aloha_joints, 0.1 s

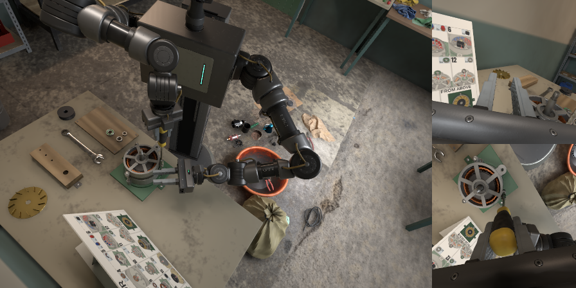R joints 127 -2 -97 104 -72 32 153, 406 33 295, 2 1 -100, -73 69 -1, 29. L joints 72 47 -110 120 26 -3 -117, 511 57 196, 43 -90 1, -90 -43 0, 24. Torso joints 725. Base. Camera 858 215 973, -58 -1 -81, -27 95 18
[1.251, 0.828, -1.924, 2.090, 0.462, -0.057, -2.047, 0.22, 2.210, -0.042, -1.690, 1.818, -1.249, 0.561, 2.676, 0.26, 0.725, 0.000, 0.000, 0.000]

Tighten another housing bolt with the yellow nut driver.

[1.249, 0.828, -1.925, 2.091, 0.463, -0.058, -2.050, 0.22, 2.251, -0.042, -1.710, 1.806, -1.221, 0.612, 2.661, 0.00, 0.726, 0.000, 0.000, 0.000]
